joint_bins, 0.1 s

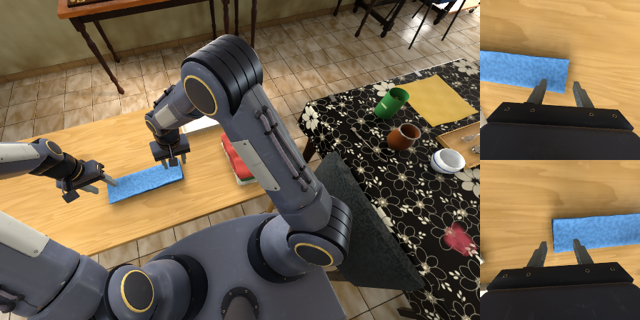R joints -42 59 -15 91 4 39 25, 442 79 62, -1 13 -99, -9 99 13, 52. L joints 10 33 -13 105 -8 37 -12, 431 317 62, 1 -13 -99, -5 99 -13, 53. Torso joints 510. Base. Camera 35 -20 726, 45 -16 -88, -33 -94 0

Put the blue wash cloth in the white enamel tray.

129 130 128 128 128 125 128 121 129 130 128 128 128 126 127 122 128 128 128 128
